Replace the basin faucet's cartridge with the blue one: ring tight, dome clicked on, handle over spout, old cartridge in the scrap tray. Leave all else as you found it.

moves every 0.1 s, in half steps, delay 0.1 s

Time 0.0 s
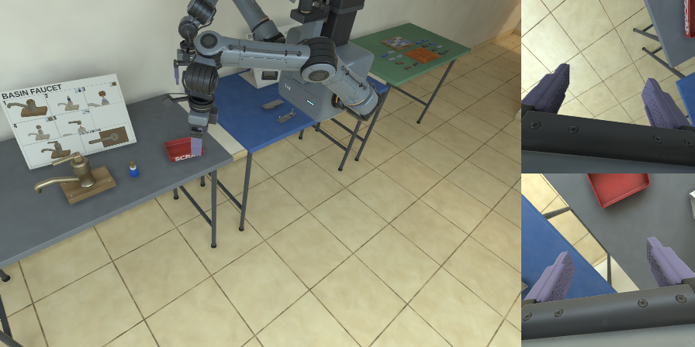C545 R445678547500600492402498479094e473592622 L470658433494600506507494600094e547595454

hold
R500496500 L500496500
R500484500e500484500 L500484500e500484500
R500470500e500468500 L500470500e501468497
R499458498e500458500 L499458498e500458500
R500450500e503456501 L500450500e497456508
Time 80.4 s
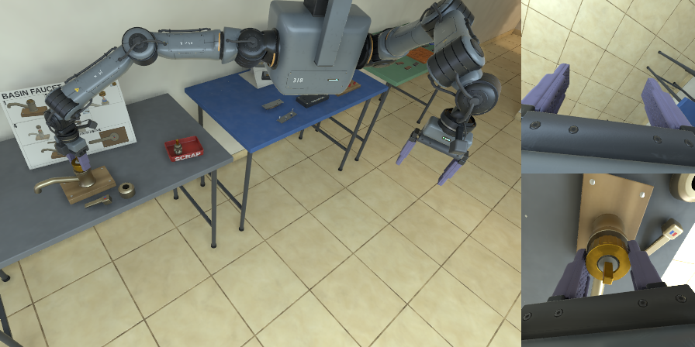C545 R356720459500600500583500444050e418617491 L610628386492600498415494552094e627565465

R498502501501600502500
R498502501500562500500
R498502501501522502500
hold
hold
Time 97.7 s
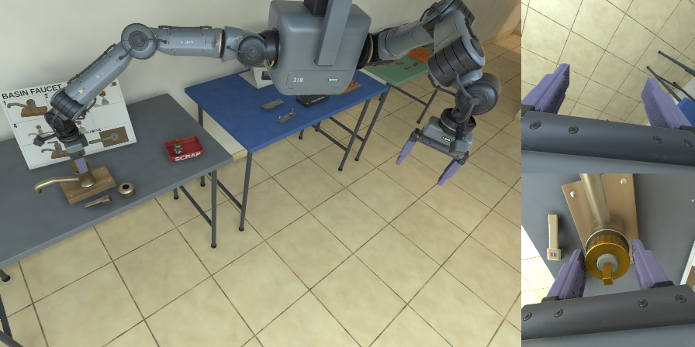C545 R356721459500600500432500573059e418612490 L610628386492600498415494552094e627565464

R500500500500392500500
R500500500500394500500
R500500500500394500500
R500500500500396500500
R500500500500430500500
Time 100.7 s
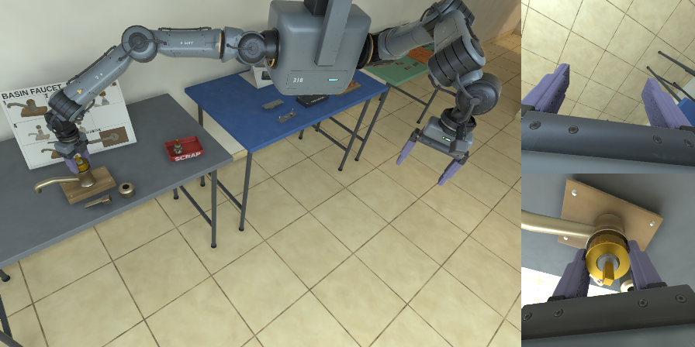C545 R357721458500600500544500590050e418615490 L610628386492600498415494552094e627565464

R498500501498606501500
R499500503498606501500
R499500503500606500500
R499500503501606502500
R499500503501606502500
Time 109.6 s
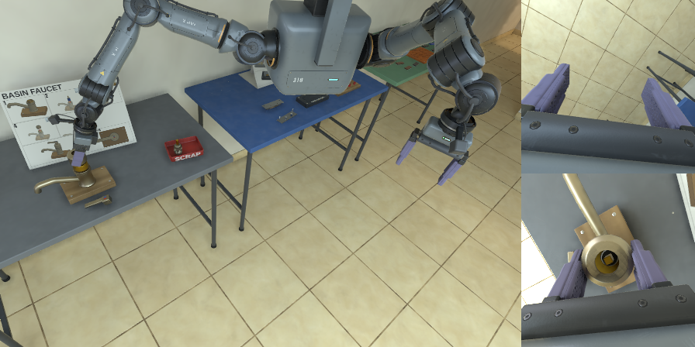C545 R355712458461591485464500593057e420592503 L610628386492600498415494552094e627565465

R502512499
R502516499
R500516500
R498522501
R500528500
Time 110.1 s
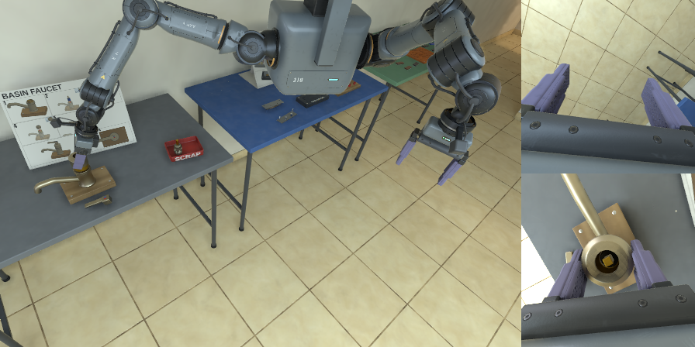C545 R355715458461591485464500593057e419594502 L610628386492600498415494552094e627565465

R503528501
R500522500
R500516500
R501512502
R503518501
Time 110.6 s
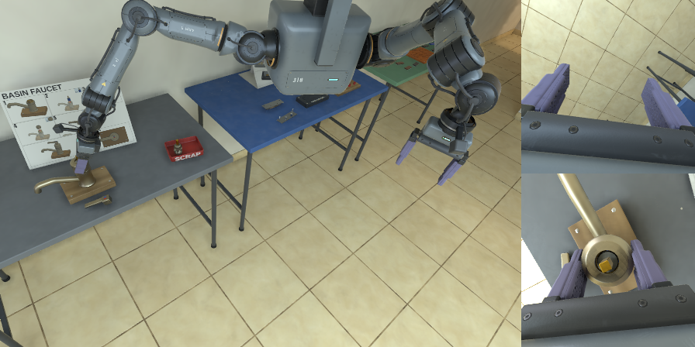C545 R355721458460591485464500593057e419599500 L610628386492600498415494552094e627565465

R504522503
hold
hold
R503516501
R503510501
R501506502
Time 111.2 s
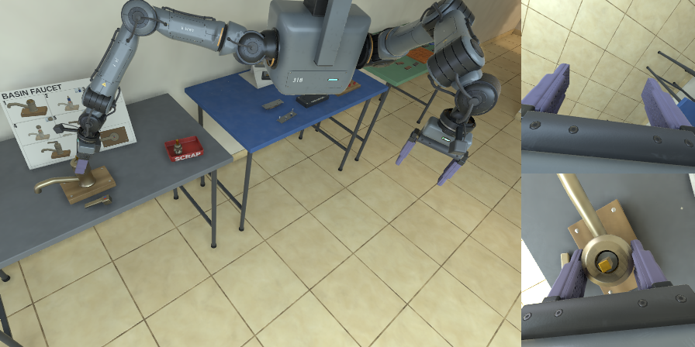C545 R355721458460590485464500593057e419599500 L609628386492600498415494552094e628565465

R500502500
hold
R500500500
hold
hold
R500500500500500500512
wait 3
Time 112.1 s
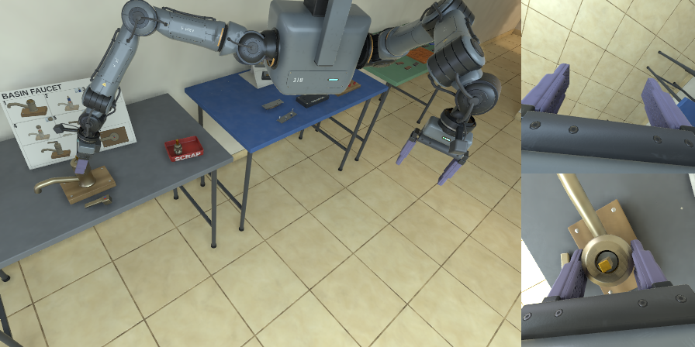C545 R355721458460590485464500593057e419599500 L610628386492600498415494552094e627565465

hold
hold
R500490500500500500503
R500468500
R502442499e507464526
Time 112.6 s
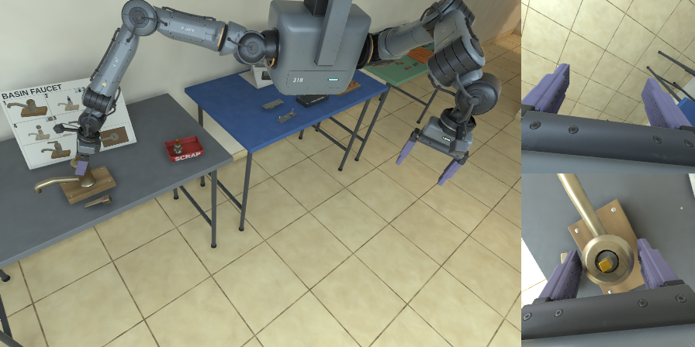C545 R355720458460590485464500593072e419598500 L610628386492600498415494552094e627565465

R505422497
R522430482501500497476
R548458462503500494500
R568486444503500492500
R573502441503500492500
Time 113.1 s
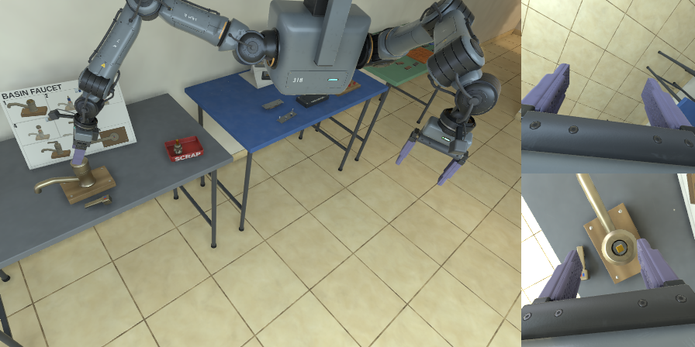C545 R361704454462591485464500593068e422587505 L610628386492600498415494552094e627565465

R569522446504500491500
R561546452504500491500
R545568465504500491500
R526584480503502492500
R511590492503502492500
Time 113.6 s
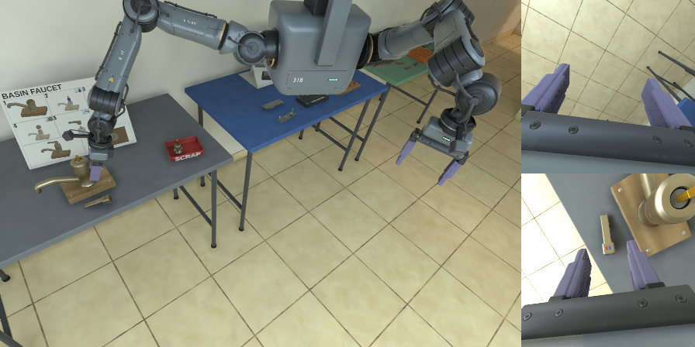C545 R378713440469595489464500593048e420595498 L610628386492600498415494552094e627565465

R504590500503500492500
R501578502
R501556502501500497500
R500532500
R500512500
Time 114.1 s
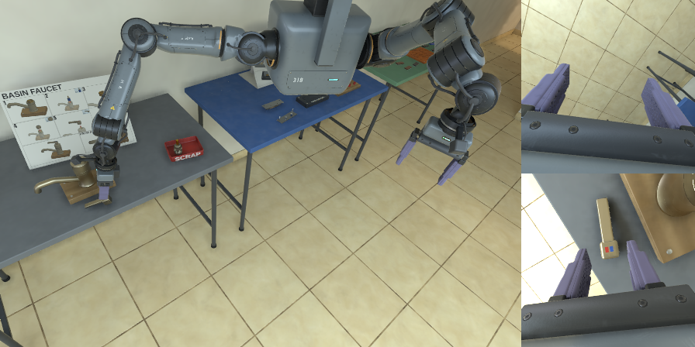C545 R379734439475596491465500594048e418611491 L610628386492600498415494552094e627565465

hold
hold
R499514498
R499528498
R501536502
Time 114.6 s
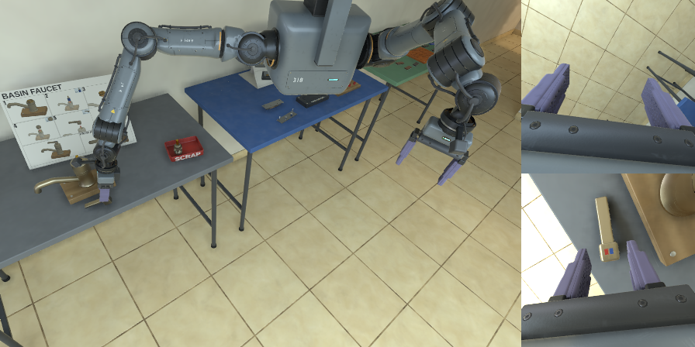C545 R379737439475596491465500594048e418613490 L610628386492600498415494552094e627565465

R498536501
R500532500
R502524499
R500512500
hold
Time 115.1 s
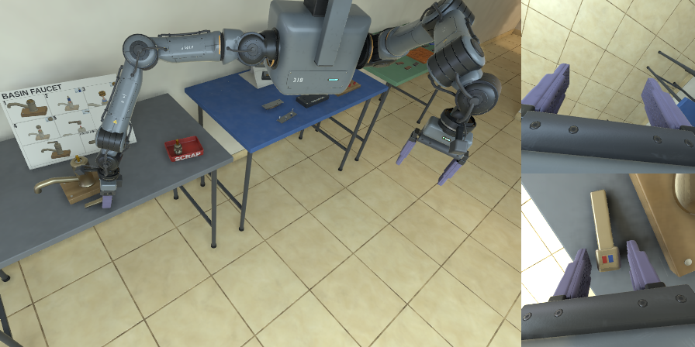C545 R379746439475596491465500594048e419620487 L610628386492600498415494552094e627565465

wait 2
R500500500500500500460
R500500500500500500460
R500500500500500500460
R500500500500500500460
hold
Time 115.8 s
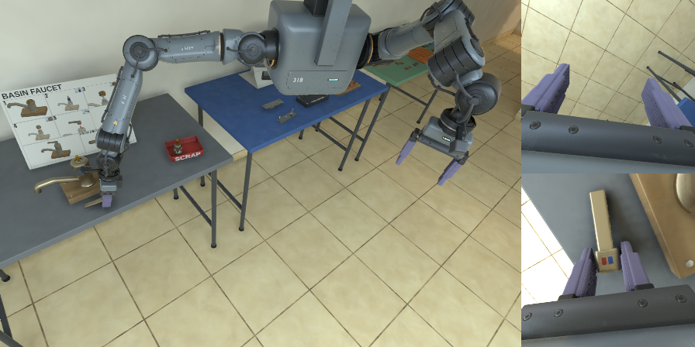C545 R379746439475596491465500594028e419620487 L610628386492600498415494552094e627565465

hold
R500488500
R500466500
R497440499499498503500
R496418497498494505500
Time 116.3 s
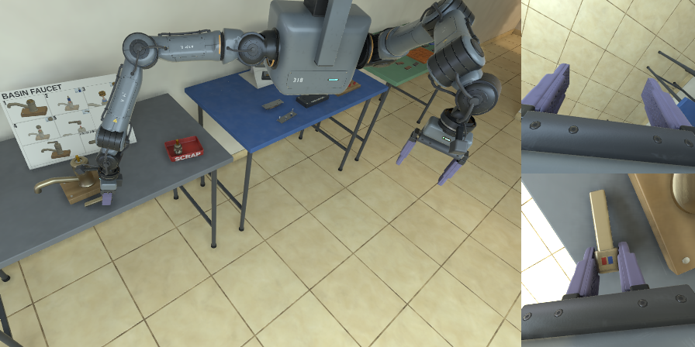C545 R379743439475596491465500594028e419617488 L610628386492600498415494552094e627565465

R498406496497490506500
R499402498496486509500e503424541
R496404500494484510500
R489406506494484510500
R474412516493484513500
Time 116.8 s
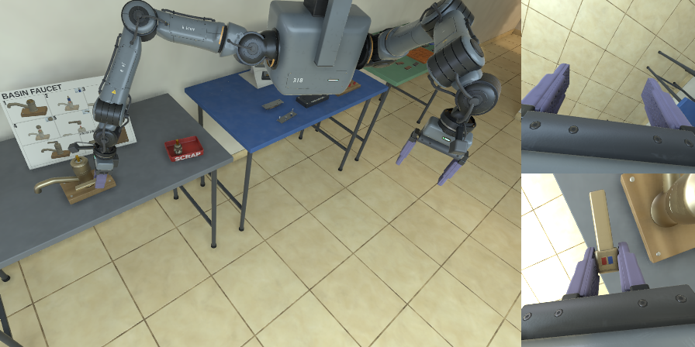C545 R379718439469594484455500589028e419597497 L610628386492600498415494552094e627565465

R458426531491482514500
R443450546491482514500
R431474554492484511500
R428492556494486510500
R430498557494486510500
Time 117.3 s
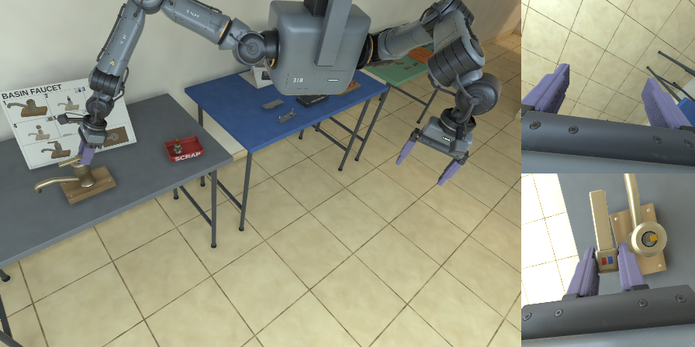C545 R366701449462588472442500581028e423583507 L610628386492600498415494552094e627565465

R448508543493490508500
R474520520
R496522505
R500512500
hold
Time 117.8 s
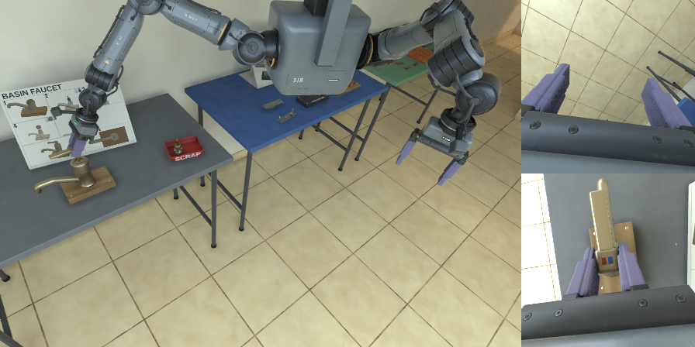C545 R355705457459585466436500577028e422586509 L610628386492600498415494552094e627565465

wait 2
R500500500
R500504500
R501506502
R501508502
R500510500
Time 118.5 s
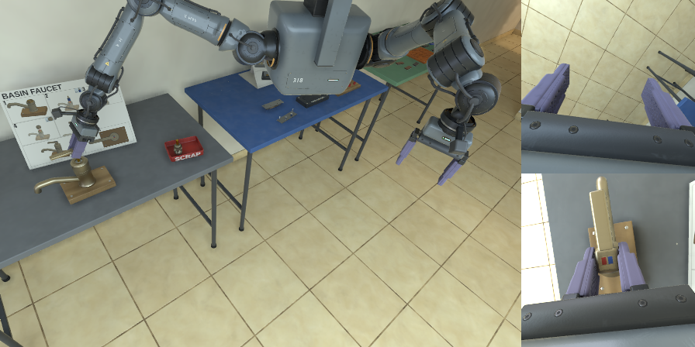C545 R355706458459585466436500577028e422587508 L610628386492600498415494552094e627565465

R500512500
R501512502
R501510502
R500510500
R500510500
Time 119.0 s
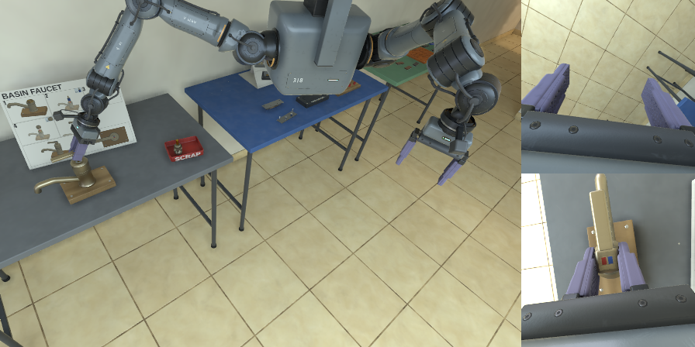C545 R355709458459585466436500577028e421589507 L610628386492600498415494552094e627565465

R500510500
R500510500
R500508500
hold
hold
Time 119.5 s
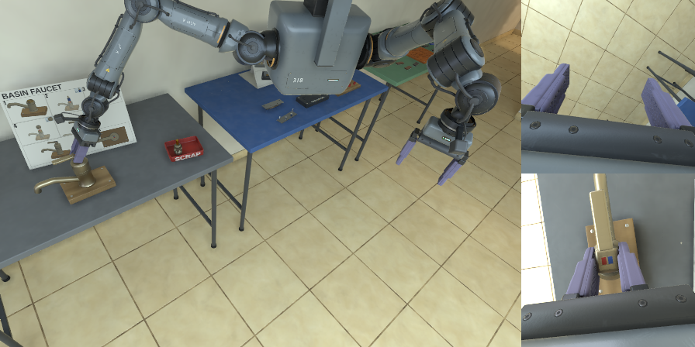C545 R355711458459585466436500577028e420591507 L610628386492600498415494552094e627565465

R500500500
hold
hold
hold
R500500500500500500512
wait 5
R500492500500500500520
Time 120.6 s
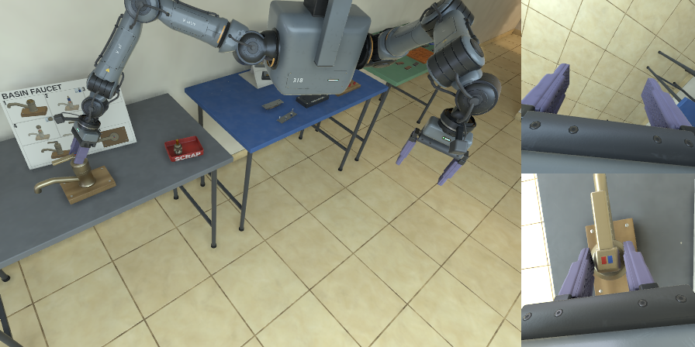C545 R355711458459585466436500577040e420591507 L610628386492600498415494552094e627565465

R500472500
R505450502
R522430507
R539424514
R558432520
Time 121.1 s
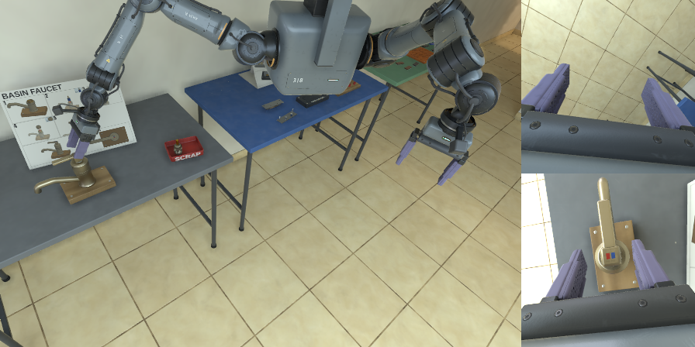C545 R357701458459585466436500577060e424582510 L610628386492600498415494552094e627565465

R565444520
R554458517
R536474513
R517490507
R504498500
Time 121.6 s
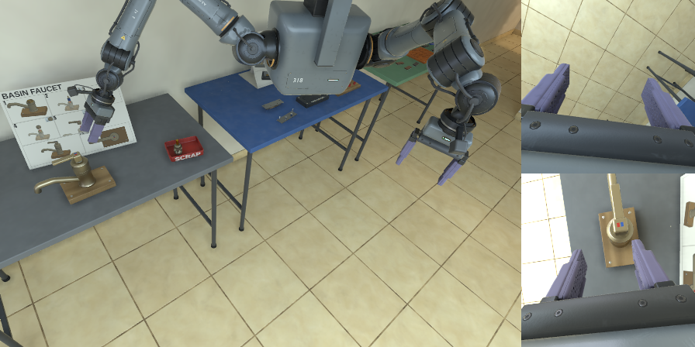C545 R371687463459585466436500577060e433567517 L610628386492600498415494552094e627565465

hold
R500500500
hold
hold
hold
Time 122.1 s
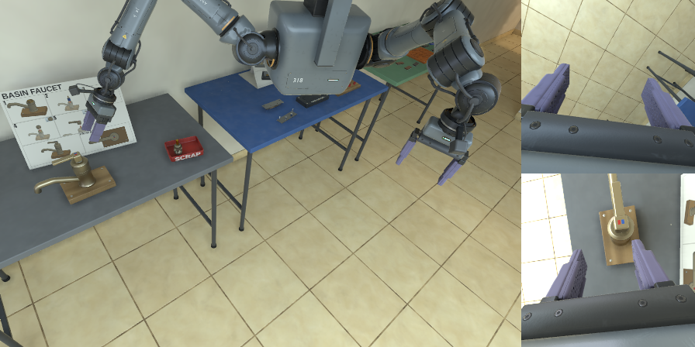C545 R372687463459585466436500577060e433567518 L610628386492600498415494552094e627565465

hold
hold
hold
hold
hold
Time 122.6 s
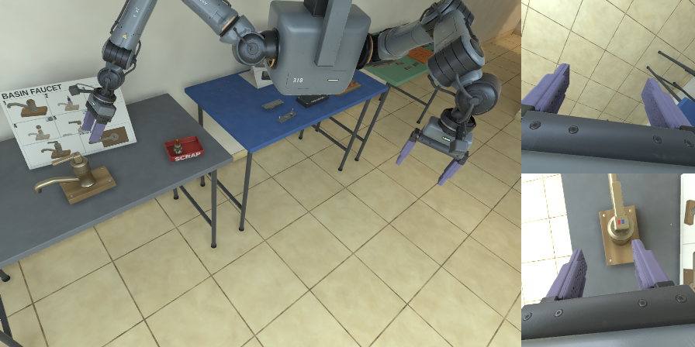C545 R372687463459585466436500577060e433567518 L610628386492600498415494552094e627565465

done
